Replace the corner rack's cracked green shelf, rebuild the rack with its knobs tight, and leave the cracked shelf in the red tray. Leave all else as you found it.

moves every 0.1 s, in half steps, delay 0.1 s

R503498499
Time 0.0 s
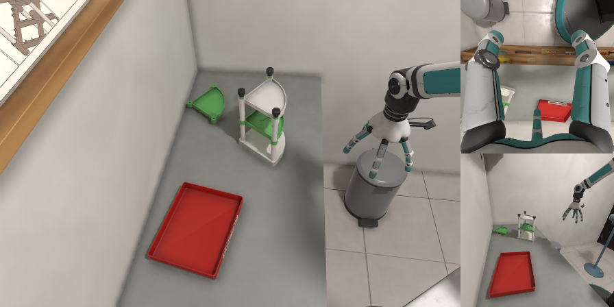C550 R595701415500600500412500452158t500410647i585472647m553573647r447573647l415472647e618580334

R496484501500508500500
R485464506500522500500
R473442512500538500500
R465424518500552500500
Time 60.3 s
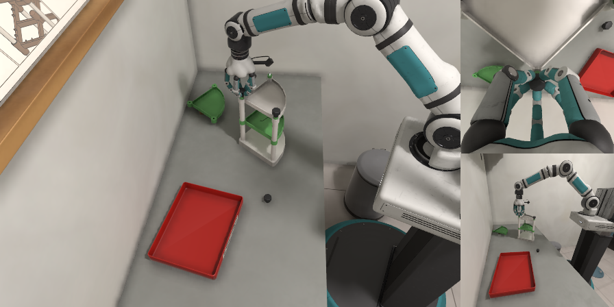C550 R495707497500600500424500436024t500480646i519494646m511516646r488516646l481493646e573605443

R502496499500396500500
R502496499500396500500
R503496501500396500500
R503496501500398500500
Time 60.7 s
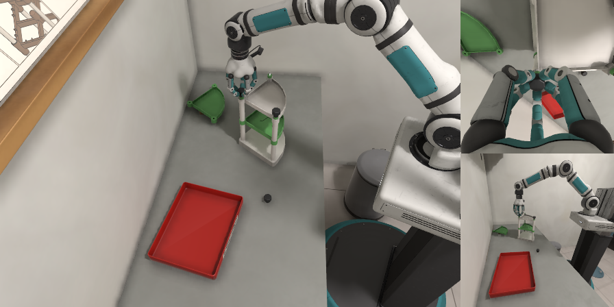C550 R495707497500600500491500400024t500480646i519494646m512516646r488516646l481494646e573605443

R503496501500400500500
R502496499500430500500
hold
Rt500509495i486503492m492489492r510488492l514506492
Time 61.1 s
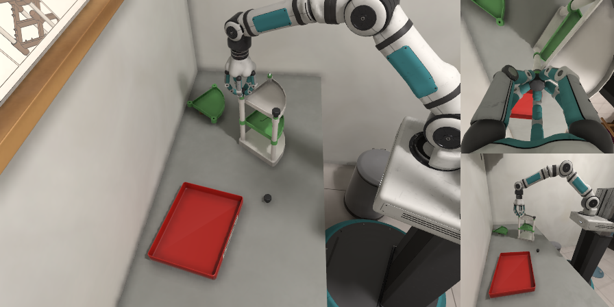C550 R495707497500600500547500412024t500480646i519494646m512516646r488516646l481494646e573605443

Rt500507497i489502494m494492494r508491494l511505494
Rt500506497i490501495m494493495r506492495l509504495
R503496501t500503499i496501498m497497498r503497498l504502498
Rt500500499i499500500m500499500r499500500l499500500
Rt500499500i501500500m500500501
R502498499500504500500m501500500r500500499
R502498499500536500500t500499500l500500499
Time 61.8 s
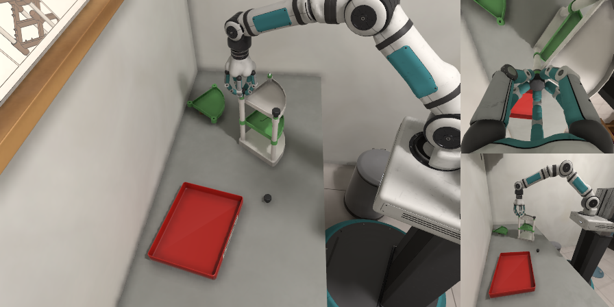C550 R495706497500600500548500412027t500479646i521493647m513518647r487517647l480493647e573605443

R503498501500576500500t500498500i502499500m501502499r499502500l498499500
R503498501500598500500t500496500i503499499m501503499r497503500l497499500
R503498501501602502500t500498500r498502500l497499500
R502498499501604502500t500498500m501502500r498502500l497499500
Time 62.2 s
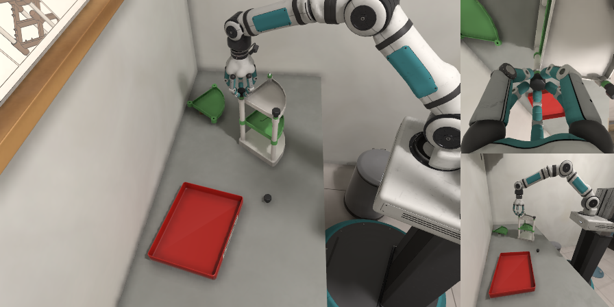C550 R495706497501600500503500400031t500476646i522493646m514519646r486519646l478493646e573605443

R504498498500604500500i502500500
R502498499500604500500i501500501m501501501
R503498501500604500500t500499500i501500501r500501500
R503498501500602500500
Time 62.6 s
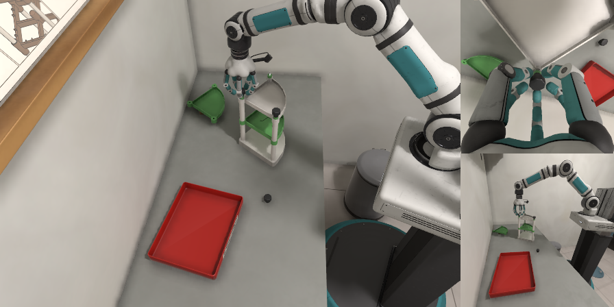C550 R495706497500600500425501434035t500475646i525492646m515521646r485521646l476492646e573605443

R503498501500602500500
R502498499500604500500
R502498499500604500500
R503498501501604502500
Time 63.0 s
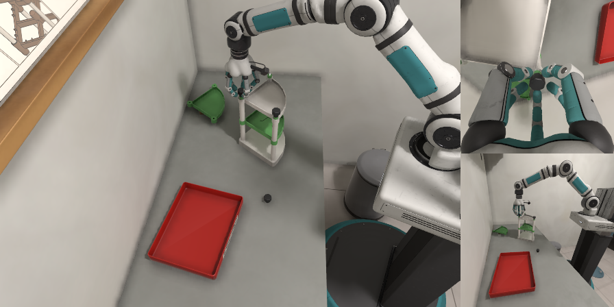C550 R495706497501600500400501505036t500474646i525492647m515521647r485521646l475492646e573605443

R503498501501604502500
R504498500498604501500
R503498501498604501500
R503498501500604500500
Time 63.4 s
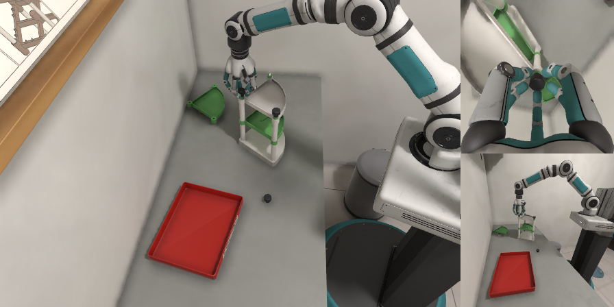C550 R495706497500600500433500574036t500474646i525492647m515521647r485521646l475492646e573605443

R502498499500602500500
R502498499500602500500
R503498501500604500500
R504498500500604500500
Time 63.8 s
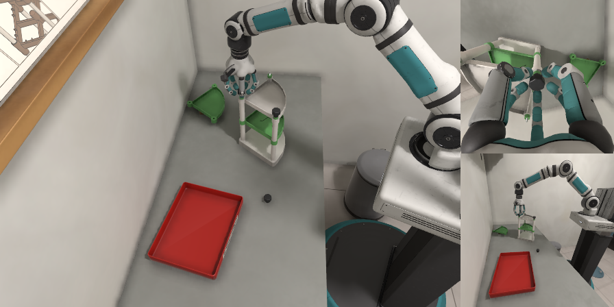C550 R495706497500600500494500600036t500474646i525492647m515521647r485521646l475492646e573605443

R504498500501604502500
R502498499501604502500
R502498499500604500500
R502498499500604500500
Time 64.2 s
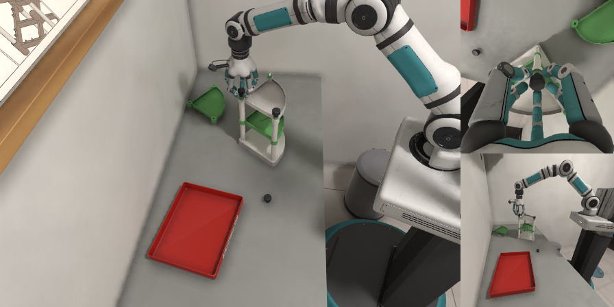C550 R495706497500600500573500568036t500474646i525492647m515521647r485521646l475492646e573605443

R503498501500580500500
R503498501500538500500
hold
hold
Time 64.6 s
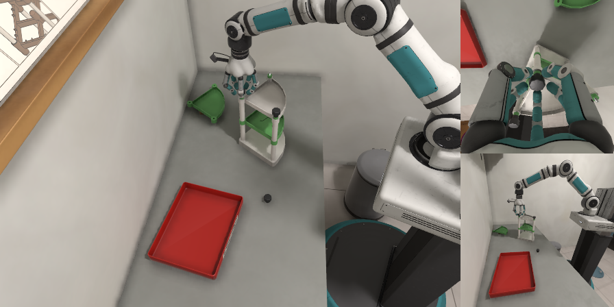C550 R495706497500600500596500528036t500474646i525492647m515521647r485521646l475492646e573605443

hold
hold
hold
R502500499
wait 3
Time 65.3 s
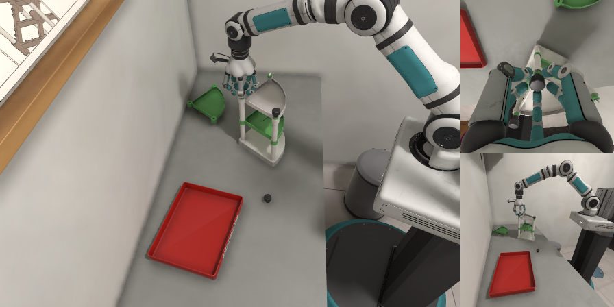C550 R495707497500600500596500529036t500474646i525492647m515521647r485521646l475492646e573605443

Rt500503500i496501500m498497500r502497500l503501500
Rt500504500i495502500m497496500r503496500l504502500
Rt500504500i495502500m497496500l504502500
R503498501500492500500t500504501i495502500m497496500r503496500l505502500
R503498501500456500500t500504501i496501500m497496500r503496500l505501500
R503498501500418500500t500501500i498500499m499498499r501499499l501500499
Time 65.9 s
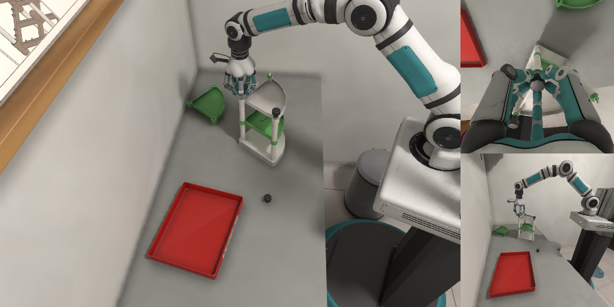C550 R495707497500600500596500529028t500478646i521494647m513518647r487518647l479493647e573605443

R504498500500400500500t500504497i491502496m496493496r505494496l507503496
R503500501500396500500t500509494i485504492m492488492r509489492l513505492
R502498499500396500500t500511494i482505490m490486491r511487491l516506491
R502496499500396500500i483505490
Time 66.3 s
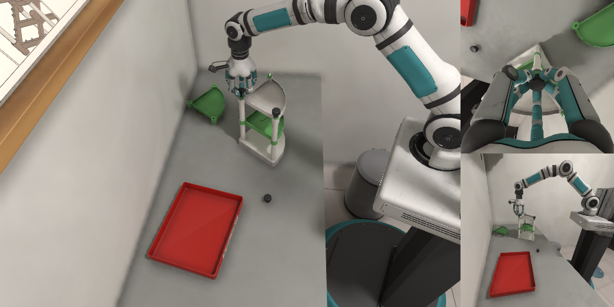C550 R495707497500600500554500584024t500480646i519494647m511516646r488516646l481493646e573605443

R503496501500396500500m491486491
R503496501500396500500
R503496501500396500500
R503496501500396500500
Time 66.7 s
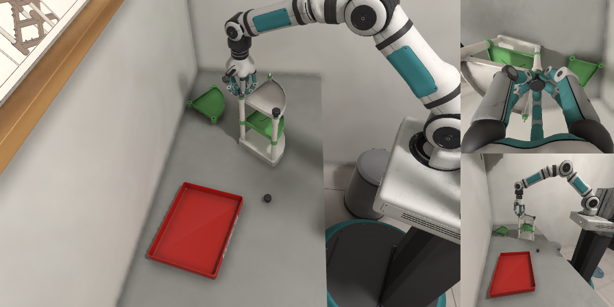C550 R495707497500600500489500599023t500480646i518494647m511516646r488516646l481493646e573605443

R503496501500396500500
R503496501500396500500
R503496501500396500500
R503496501500398500500
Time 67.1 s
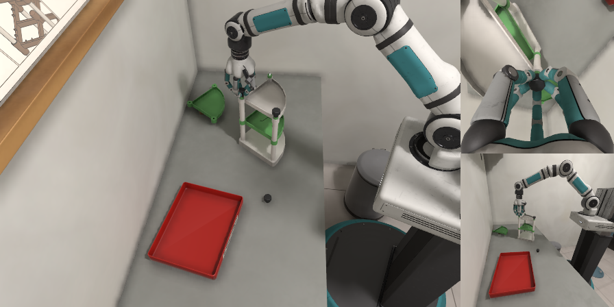C550 R495707497500600500422500563023t500480646i518494647m511516646r488516646l481493646e573605443

R503496501500398500500
R503496501500396500500
R503496501500396500500m492486492l514507492
R503496501500396500500
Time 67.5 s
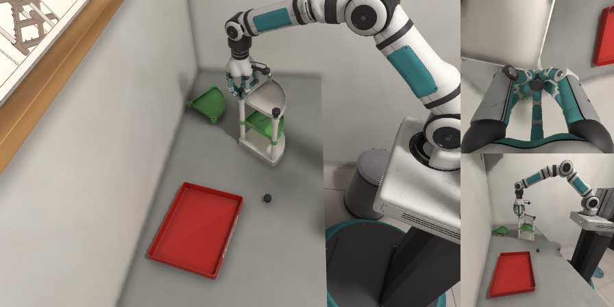C550 R495707497500600500402500481023t500480646i518494647m511516646r488516646l481493646e573605443

R503496501500396500500
R503496501500396500500
R503496501500396500500
R502496499500396500500
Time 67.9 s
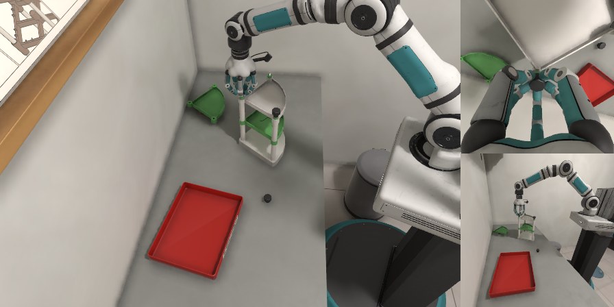C550 R495707497500600500436500424024t500480646i518494647m511516646r488516646l481494646e573605443

R502496499500396500500
R502496499500396500500
R502496499501398502500
R503496501501428502500
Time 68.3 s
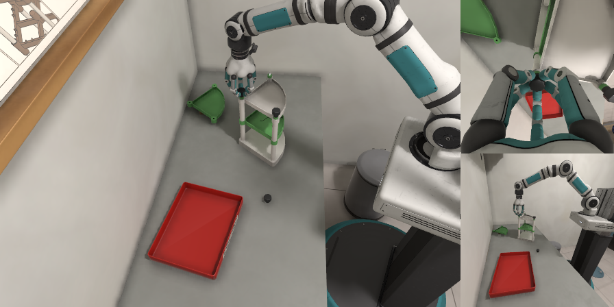C550 R495707497501600500518500402024t500480646i518494647m512516646r488516646l481494646e573605443

R503496501500468500500
hold
hold
hold
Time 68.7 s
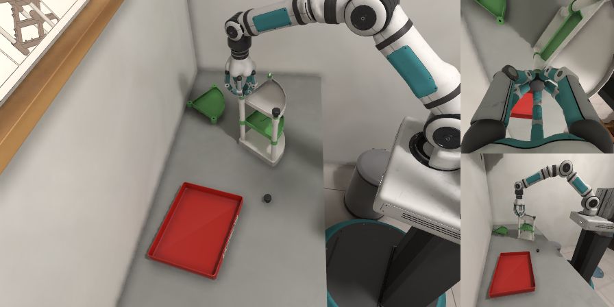C550 R495707497500600500549500413024t500480646i518494647m512516646r488516646l481494646e573605443

hold
hold
R502494499
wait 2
Rt500506497i489503494m494491495r506492495l510503495
Rt500502499i497501499m498498499r501498499l502501499
Rt500499500i501500500m500501500r500501500l499500500
R503496501501508502500
R503496501500544500500t500499500m500500499r500501500l499500500
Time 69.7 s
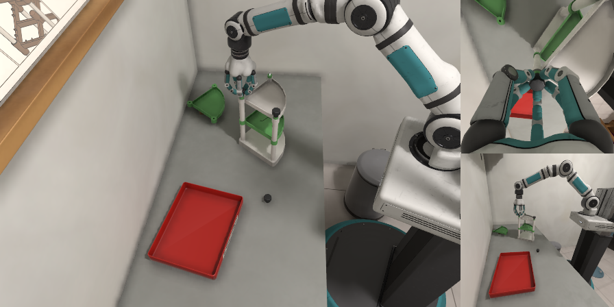C550 R495706497500600500548500412027t500479646i520494647m513517647r488517647l480494646e573605443

R503498501500582500500i500500499m500500499r499500499
R502500499500600500500t500496499i503499499m502503499r497502499l497499499
R502500499500604500500t500497500i504499500m502503500r497503500
R502498499500604500500t500498500i503499500r498502500l498499500
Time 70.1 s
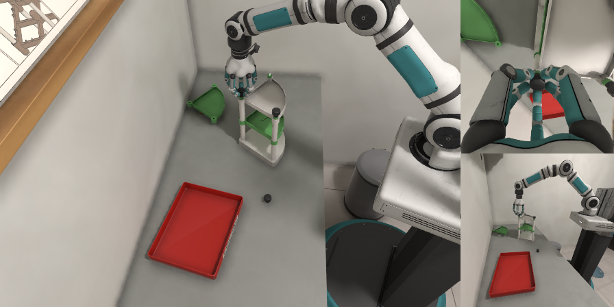C550 R495706497500600500490500401031t500476646i522493646m514519646r486519646l478493646e573605443

R503498501500604500500t500499500i503499500m502502500l498499500
R504498500500604500500t500499500m501501500r500501500l499499501
R504500500500604500500l499499501
R503498501500604500500t500499501
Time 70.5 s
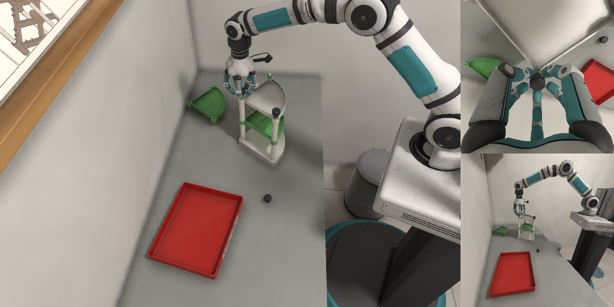C550 R495706497500600500423500437035t500475646i525492646m515521646r485521646l476492646e573605443

R502498499500604500500
R502498499500604500500
R503498501500604500500
R503498501500602500500
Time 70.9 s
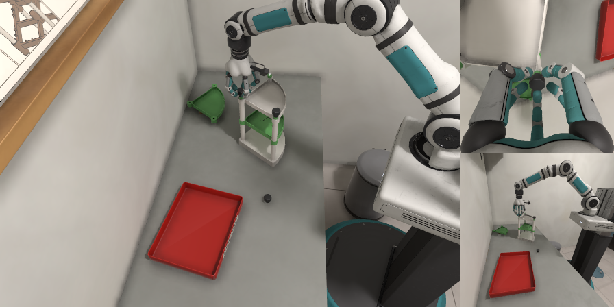C550 R495706497500600500400500500036t500474647i525492646m515521646r485521646l475492647e573605443

R503498501501602502500
R502498499501604502500
R502498499500604500500
R503498501500604500500
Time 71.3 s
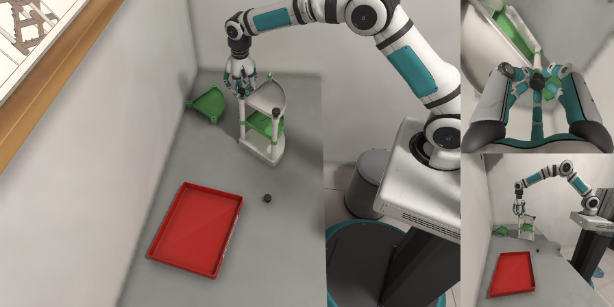C550 R495706497500600500436500577036t500474647i525492646m515521646r485521646l475492647e573605443

R503500501500604500500
R504498500500604500500
R502498499501604502500
R502498499501604502500
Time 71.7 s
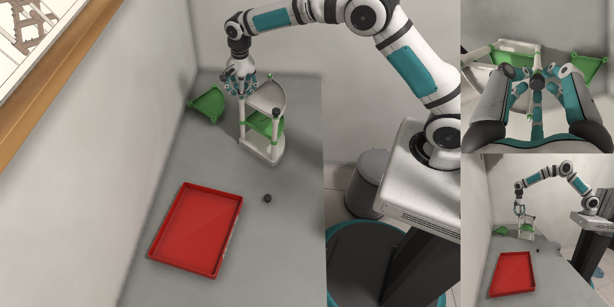C550 R495706497501600500498500600036t500474647i525492646m515521646r485521646l475492647e573605443

R503498501500602500500
R503498501500602500500
R503498501501604502500
R504498498501602502500
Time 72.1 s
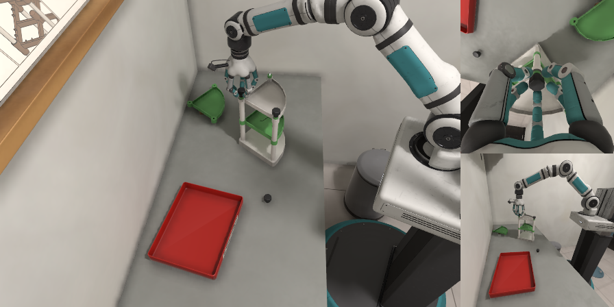C550 R495706497500600500575500566036t500474647i525492646m515521646r485521646l475492647e573605443

R504498498500572500500
R502498499500532500500
hold
R503498501
